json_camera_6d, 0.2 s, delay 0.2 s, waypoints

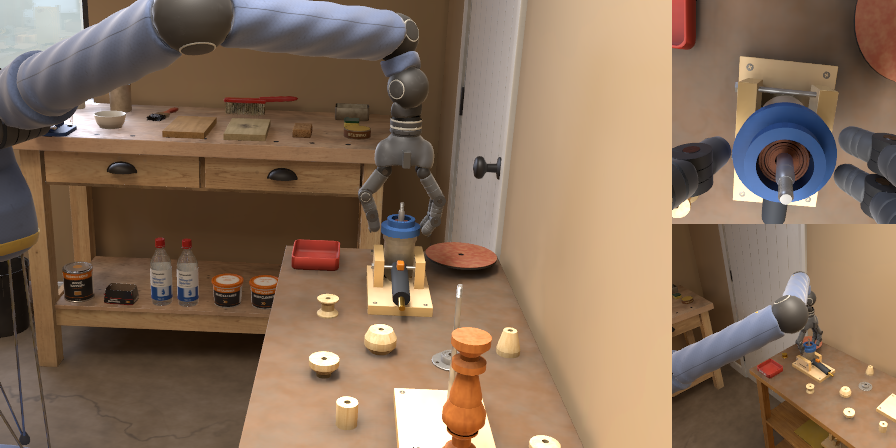R 126 -3 1591, -3 95 32, 100 2 2, 79, tips 0 -51 176, 15 50 178, -15 50 178. Base. Camera 1504, 4 -95 -32
{"arm": {"position": [0.126, -0.003, 1.591], "rotation": [-0.016, -0.320, 0.947, 1.000, 0.020, 0.023], "gripper": 0.079, "thumb": [0.000, -0.051, 0.176], "index": [0.015, 0.050, 0.178], "middle": [-0.015, 0.050, 0.178]}, "base": [0.000, 0.000, 0.000]}

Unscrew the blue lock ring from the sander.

{"arm": {"position": [0.127, -0.002, 1.592], "rotation": [0.352, -0.294, 0.889, 0.936, 0.140, -0.324], "gripper": 0.079, "thumb": [0.000, -0.051, 0.176], "index": [0.015, 0.050, 0.178], "middle": [-0.015, 0.050, 0.178]}, "base": [0.000, 0.000, 0.000]}
